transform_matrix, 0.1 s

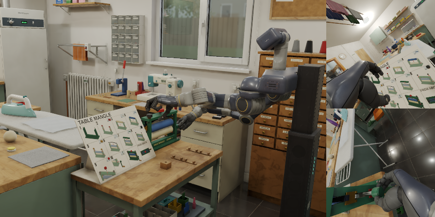R 657 -86 75, -14 97 -21, 79 -2 -62, 18, tips 14 31 124, 23 65 125, 6 64 124, -10 43 56, -22 42 51. L 463 418 280, 55 19 -81, -77 -27 -58, 54, tips 15 -12 124, 24 -81 125, 6 -81 125, -9 -40 66, -22 -39 59. Base. Camera -434 1604 644, 57 -79 -22, -81 -59 3
right matrix: 0.604 0.785 -0.136 0.657 0.249 -0.025 0.968 -0.086 0.757 -0.619 -0.210 0.075; gripper: 0.018; thumb: 0.014 0.031 0.124; index: 0.023 0.065 0.125; middle: 0.006 0.064 0.124; ring: -0.010 0.043 0.056; little: -0.022 0.042 0.051
left matrix: 0.333 -0.767 0.548 0.463 -0.943 -0.273 0.191 0.418 0.003 -0.580 -0.815 0.280; gripper: 0.054; thumb: 0.015 -0.012 0.124; index: 0.024 -0.081 0.125; middle: 0.006 -0.081 0.125; ring: -0.009 -0.040 0.066; little: -0.022 -0.039 0.059
base: 0.000 0.000 0.000

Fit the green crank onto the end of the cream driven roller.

right matrix: 0.604 0.785 -0.135 0.657 0.249 -0.025 0.968 -0.074 0.757 -0.619 -0.211 0.075; gripper: 0.003; thumb: 0.017 0.054 0.115; index: 0.021 0.050 0.120; middle: 0.006 0.055 0.120; ring: -0.010 0.042 0.056; little: -0.022 0.041 0.052
left matrix: 0.333 -0.767 0.548 0.463 -0.943 -0.274 0.191 0.418 0.004 -0.580 -0.815 0.280; little: -0.021 -0.039 0.060
